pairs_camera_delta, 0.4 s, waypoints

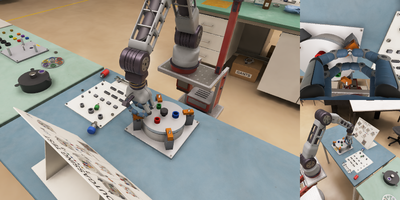R -37 49 836, 4 69 72, -86 -34 37, 8, tips 18 -11 130, 18 12 130, -18 6 129, -18 -5 129. Base. Camera 665, 2 -77 -64

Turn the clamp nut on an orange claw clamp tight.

position x=+9 y=+10 z=-11 rotation rx=-1.1 ry=+40.6 rz=+34.1 grip=-8 thumb thumb_x=+0 thumb_y=+6 thumb_z=-4 index index_x=+0 index_y=-13 index_z=-7 middle middle_x=+0 middle_y=-9 middle_z=-6 ring ring_x=+0 ring_y=+9 ring_z=-6 | base forward=+0 left=+1 turn_left=+0.0
